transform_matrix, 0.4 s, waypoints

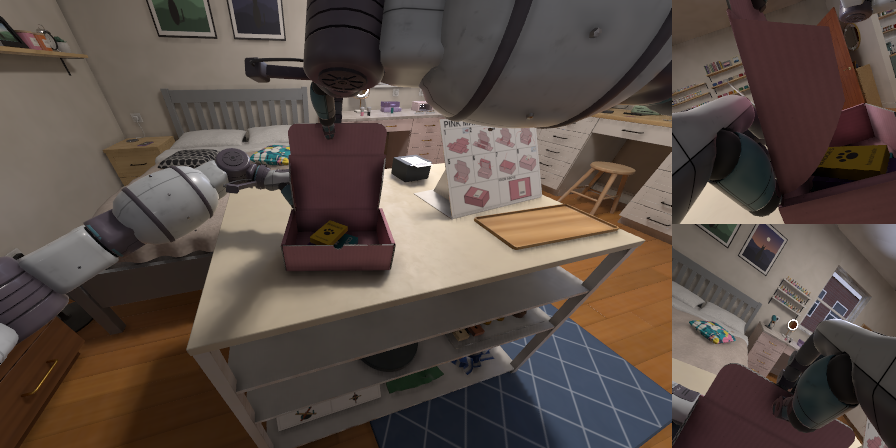R 780 56 1086, 53 5 -85, 85 6 53, 0, tips 22 48 153, 30 68 155, 6 69 154. L 819 87 862, -10 -60 -80, -25 79 -56, 13, tips 21 -42 152, 30 -75 155, 6 -75 155. Base. Head 4 34. Camera 286 6 1181, 83 6 -56, 7 -100 0
right matrix: -0.081 0.847 0.526 0.780 0.997 0.065 0.049 0.056 0.007 0.528 -0.849 1.086; gripper: 0.000; thumb: 0.022 0.048 0.153; index: 0.030 0.068 0.155; middle: 0.006 0.069 0.154
left matrix: -0.965 -0.246 -0.096 0.819 -0.142 0.790 -0.596 0.087 0.222 -0.561 -0.797 0.862; gripper: 0.013; thumb: 0.021 -0.042 0.152; index: 0.030 -0.075 0.155; middle: 0.006 -0.075 0.155
base: 0.000 0.000 0.000
head: 0.072 0.594

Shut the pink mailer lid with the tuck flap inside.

right matrix: -0.077 0.748 0.659 0.764 0.997 0.053 0.056 0.054 0.007 0.662 -0.750 1.077; thumb: 0.023 0.060 0.149; index: 0.030 0.059 0.151; middle: 0.006 0.065 0.152
left matrix: -0.965 -0.246 -0.095 0.819 -0.143 0.790 -0.597 0.087 0.222 -0.562 -0.797 0.862; gripper: 0.008; thumb: 0.022 -0.046 0.152; index: 0.030 -0.071 0.154; middle: 0.006 -0.073 0.154
head: 0.070 0.594
